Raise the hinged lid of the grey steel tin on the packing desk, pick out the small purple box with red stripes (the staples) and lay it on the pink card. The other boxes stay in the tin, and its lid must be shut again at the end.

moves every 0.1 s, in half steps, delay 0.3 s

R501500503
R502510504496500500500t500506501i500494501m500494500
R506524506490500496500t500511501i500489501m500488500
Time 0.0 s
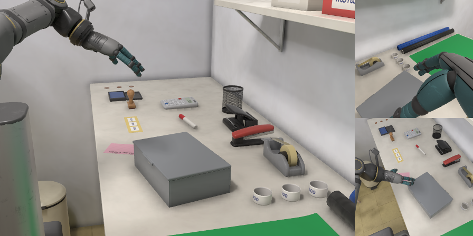C519 R470553493545573551570507429080t513490603i518589604m503590605e415537412

R510550511480500495500t500511501i500488501m500488500
R512574515472500492500t500512500i500489500m500488500
R513590517464500490500t500511500i500489500m500488500
R511594516458500488500t500512500i500489500m500488500
R506590513456498487500t500512500i500489500m500488500
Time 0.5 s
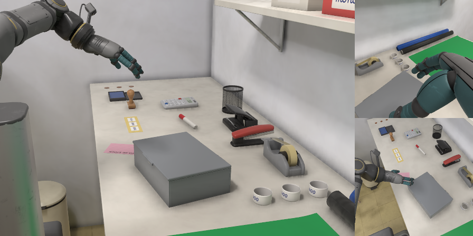C519 R471556494546575548570503428067t513499605i518579606m503579605e415536414

R501582510455498486500t500511500i500488500m500488500
R496572507455496486500t500509500i500494500m500495500
R492564505456496484500t500503500i500495500m500496500
R490560501456492484500t500503500m500498500
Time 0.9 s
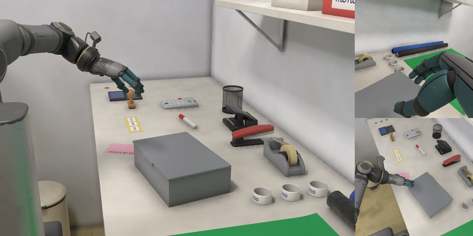C519 R473571496551580531569483430040t513512605i518565606m503565605e414535421

R490558496457490483500t501507498i500493498m500496499
R491558495459486482500t500502500i500499500m500499500
R493558493460484480500i500501500
R496560491462482481500
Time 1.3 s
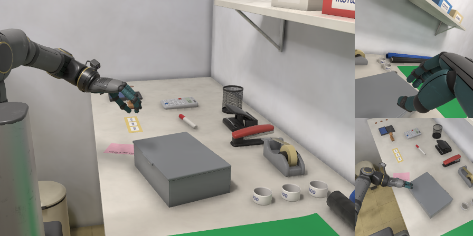C519 R472582496557581512568461439026t513520605i518558606m503558605e414535430

R499562490463480480500
R504564490464480478500
R504566490466478479500
R506566490467478477500
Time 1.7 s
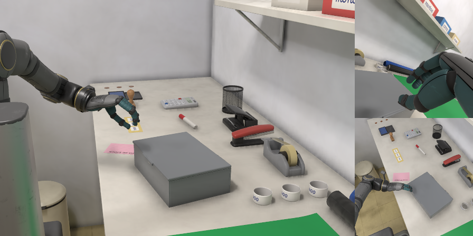C519 R471591494565576499568441456022t513522605i518556605m503557605e413535436

R506564490469476478500
R508556491474480482500
R506544494481484486500
R505528496487490490500
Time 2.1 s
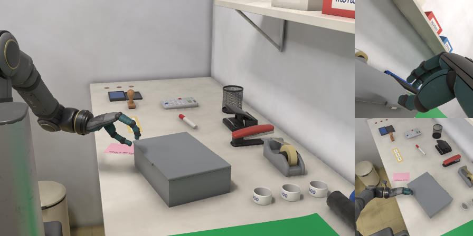C519 R472602492574567493564426477023t513522605i518557605m503557605e412536443

hold
R501506498
R500502500
hold
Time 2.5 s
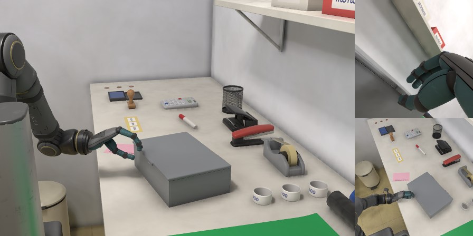C519 R473609491581558492558419493023t513522605i518557605m503557605e412539450

hold
hold
R502500501
R514502499
R530502497
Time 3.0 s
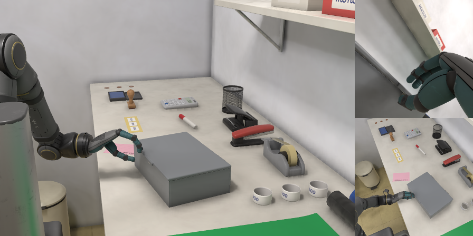C519 R473610491582557492557418494023t513522605i518557605m503557605e411539451

R540504499
R540500499
R533492499499500502500
R523478500500498504500
R516460500500496507500
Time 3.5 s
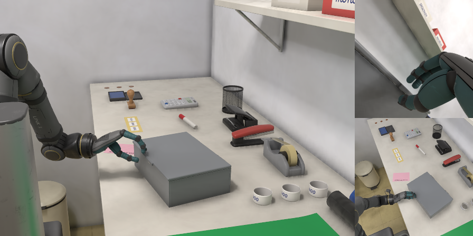C519 R476610490582557492557418494023t513522605i518557605m503557605e412539452

R512442503501494510500
R517416506502490513500
R527398510500488519500t501507499
R540388515501484522500t501507499
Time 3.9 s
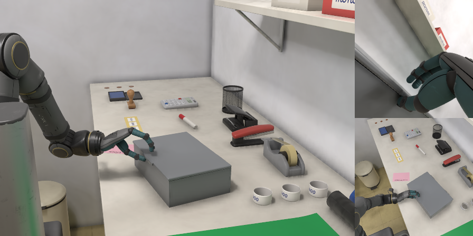C519 R481608490581559493559419495027t512517605i518557605m503557605e414538449

R553386521500484523500t501508498
R565392528500482523500
R575398534500484523500t501506498
R586410539500482523500
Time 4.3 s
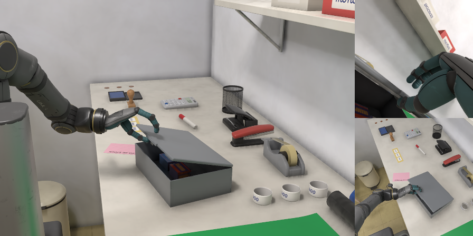C519 R484594492575566497566425498026t512519605i518557605m503557605e414535431

R595424544500484523500i500501500
R601442546498484522500t500502500
R602458548498484522500t500500501i500502500m500502500
R602476548496484521500i500501500
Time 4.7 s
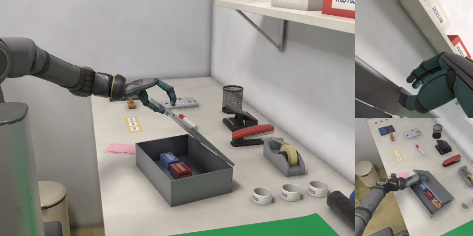C519 R495578496565576504576435505021t513523604i518557605m503557605e415535423

R598492546497484520500t500498501i500501500
R592504542497486517500t500498500
R580512537497486517500
R566514531498488515500t500498500
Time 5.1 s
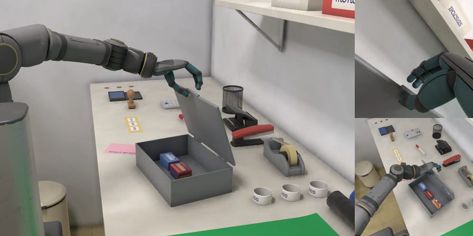C519 R511570504554584508583446512023t513523604i518559605m503558605e417535433

R550514526497490512500
R530510516
R515506509500496504500
hold
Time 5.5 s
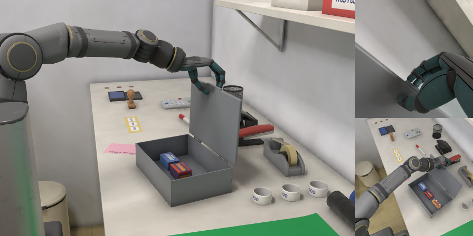C519 R525571510544589510587455520025t513521604i518559605m503559605e422538447

hold
hold
hold
hold
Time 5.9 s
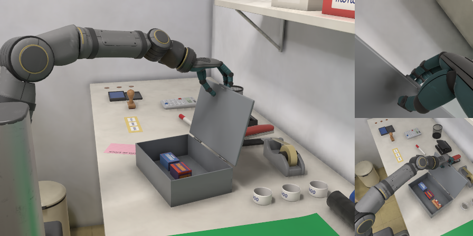C519 R529573512541591510588458522027t512520604i518559605m503560606e426540450

Rm500499499
R497498501
hold
Rm500498500
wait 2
R506484506t500494500i500506500m500504500
R507470507t500489500i500511500m500512499
R490456496496498502500t500486500i500513500m500515499
R463458480492496505500m500512499
R437490469488494509500i500505500m500505500
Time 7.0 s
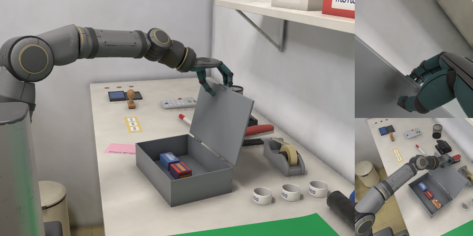C519 R529572512541591511588458522028t512519605i518560605m503560605e426540450

R426534464484492511500
R427576467483492513500m500499501
R432600470482492515500
R438608471482492515500
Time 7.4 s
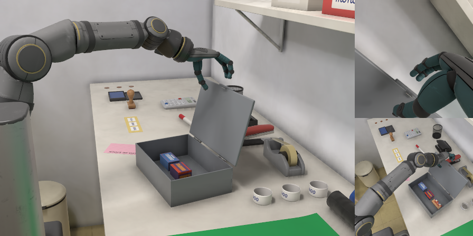C519 R525566510539592509588460525055t512506605i518573605m503574605e424539446

R440612472482490515500
R442612472482492515500
R446614474484492514500
R455614477487494511500
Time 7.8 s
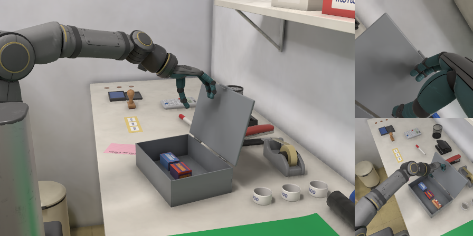C519 R513580504532595501590470533056t512505605i518573606m503574605e420536438

R468610480490496508500
R482594487
R493572493496498502500
R498542496
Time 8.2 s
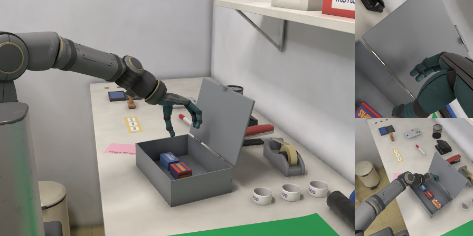C519 R504598500525597494590479539056t512505605i518573606m503573605e418536436

hold
hold
hold
R501500503
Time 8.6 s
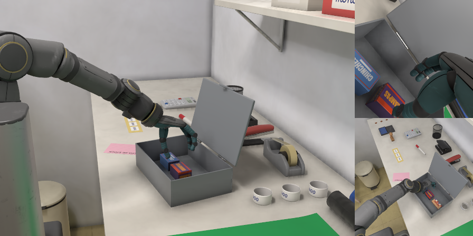C519 R502612498523597491589482541056t512505605i518573606m503573605e419536438

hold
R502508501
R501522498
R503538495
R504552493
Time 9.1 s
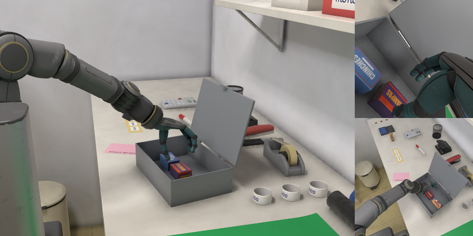C519 R502612498523597491589482541056t512505605i518573606m503573605e419536439

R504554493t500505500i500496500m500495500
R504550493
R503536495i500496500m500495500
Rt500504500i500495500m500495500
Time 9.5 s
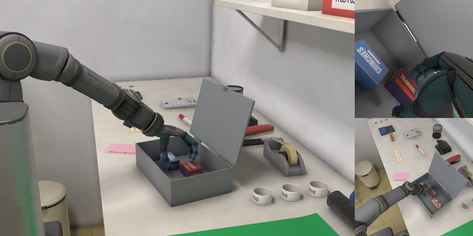C519 R503618497523597491589482541055t512505605i518573606m503573605e420537441

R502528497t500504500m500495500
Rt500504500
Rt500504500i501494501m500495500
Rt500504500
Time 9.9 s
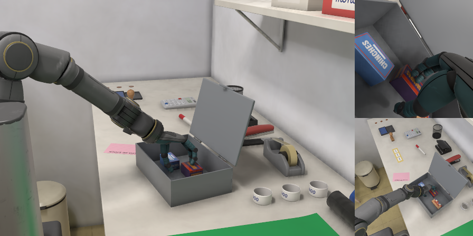C519 R503621496525596493589479541048t513510605i517573605m503569605e421537443

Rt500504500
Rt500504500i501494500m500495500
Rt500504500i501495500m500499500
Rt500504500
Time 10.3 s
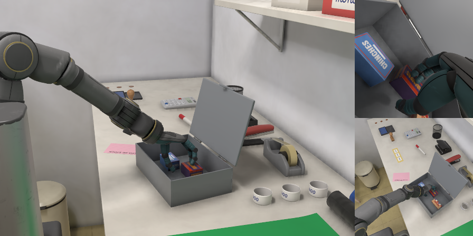C519 R503621496526596494589479541043t513515605i517572605m503568605e421537443

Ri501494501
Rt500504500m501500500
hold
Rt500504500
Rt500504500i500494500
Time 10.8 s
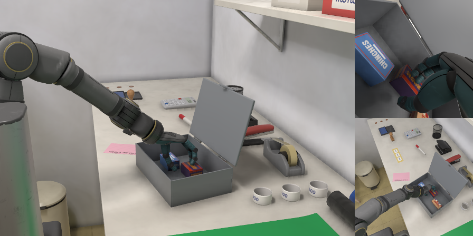C519 R503621496526596494589479541038t513520605i517573605m503569605e421537443

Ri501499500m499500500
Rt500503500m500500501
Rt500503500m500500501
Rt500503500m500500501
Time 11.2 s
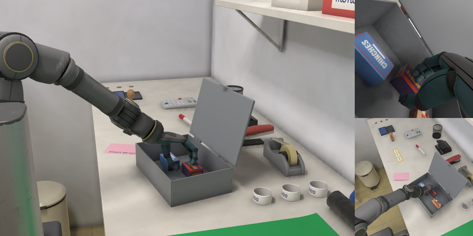C519 R503621496526596494589479541035t513524605i517574605m504570605e421537443

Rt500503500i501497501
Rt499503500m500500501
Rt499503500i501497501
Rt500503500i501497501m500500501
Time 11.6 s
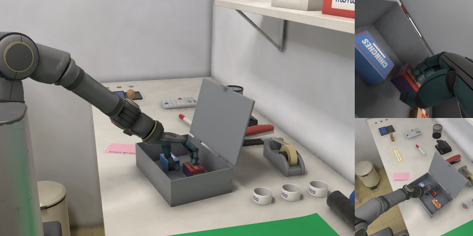C519 R503621496526596493589479541034t513528605i517577605m503573605e421537443

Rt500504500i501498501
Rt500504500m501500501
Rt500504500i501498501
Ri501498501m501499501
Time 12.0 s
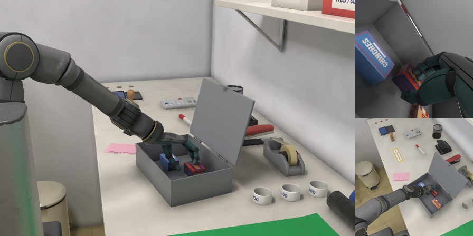C519 R503622496526596493589479541034t513531605i516579605m503576605e421537443

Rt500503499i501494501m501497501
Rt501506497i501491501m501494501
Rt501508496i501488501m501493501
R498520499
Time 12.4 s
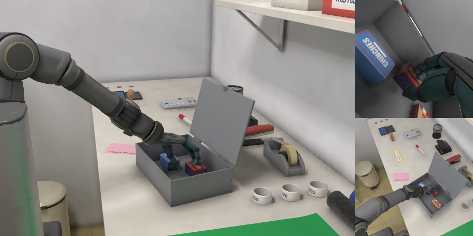C519 R503622496526596493589479541033t513535605i516582605m503579604e421537444

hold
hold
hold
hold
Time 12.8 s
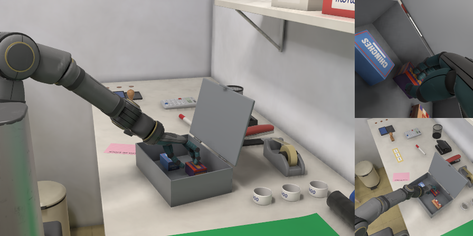C519 R504622496526596493589479541023t514543601i516581605m503577605e421537444

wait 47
R497502498t499485502i501492501m501495500
R497482498t499486502i501491501
R498462499501508506500t499481503i501493501m501497501
R503448499505520503500t499474503i501500500m500504500
R503454502510532499500t500469502i500506500m500507501
R508474502514540497500t500475500m500506500
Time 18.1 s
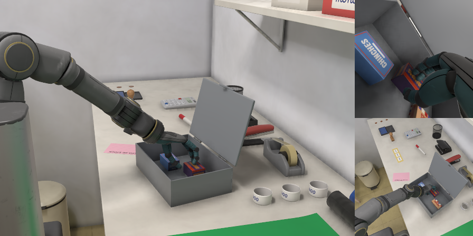C519 R503621496524597492589481541029t513532602i517575606m504573605e421537443

R507490504516544493500
R508498502516546493500i500501500
R508500502516548493500
R508500502518548494500t500499500
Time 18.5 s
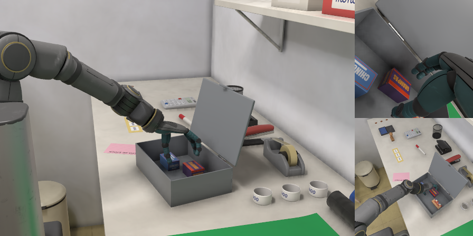C519 R504614496524597494595479524065t513502605i517580606m504580605e420537441

R508502502518548494500
R508502502519546493500
R508500502516546493500
R508500502516546493500
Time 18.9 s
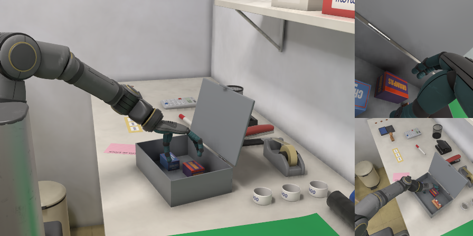C519 R505614496526597496597474496070t513498604i517580606m504580605e420538445

R508500502516546493500
R508502502516546493500
R508502502516548493500
R508500502516548493500
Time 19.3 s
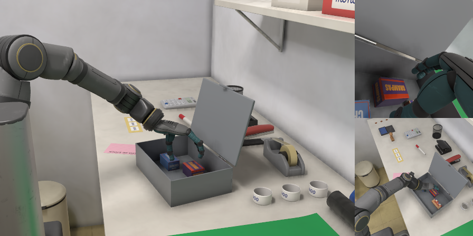C519 R507614496528596499591473468070t513498604i517580606m504580605e421540451

R507500504516548493500
R507500504518546494500
R507502504518546494500
R508502502519546493500
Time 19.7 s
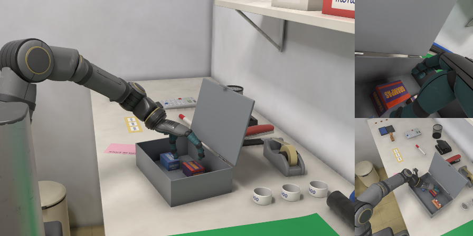C519 R508614497532595499578474443070t513498604i517580606m504580605e423543457

R508502502516546493500
R508500502516544493500
R508500502512536496500
R505500503509526496500
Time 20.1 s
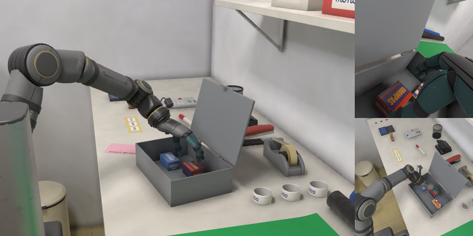C519 R509614497535594500559478423070t513498604i517580606m504580605e425546463

R502500501504516498500
hold
hold
hold
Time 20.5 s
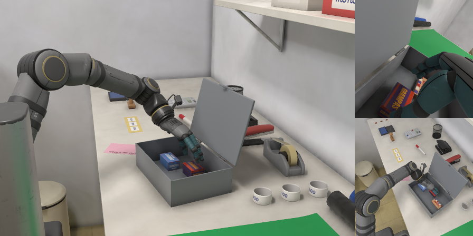C519 R511614498537593499542482411070t513498604i517580606m504580605e428550467

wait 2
R502512501
R503524502500498500500
R505540503
R507546504t500503500i500499500m500497500
R509544505500498500500t500506500i500497500m500495500
